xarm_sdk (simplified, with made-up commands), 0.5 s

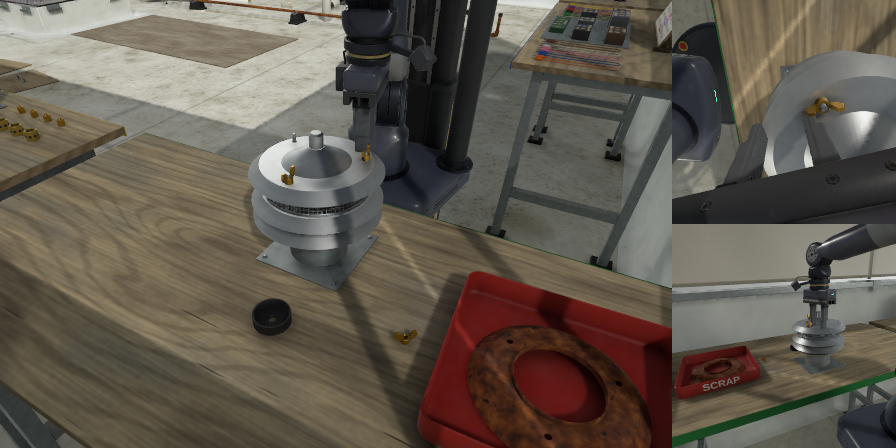R 347 152 195, 0 1 -100, 93 38 0, 38. Base. Camera 891 510 507, -64 -49 -60, -61 79 0
arm.set_servo_cartesian([346.6, 152.5, 194.6, 179.9, -0.3, 112.1])
arm.set_gripper_position(293)
base.move(0.0, 0.0, 0.0)

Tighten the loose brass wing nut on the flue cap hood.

arm.set_servo_cartesian([361.0, 182.5, 195.0, 180.1, 0.0, 121.3])
arm.set_gripper_position(292)
base.move(-0.1, -0.2, 0.0)
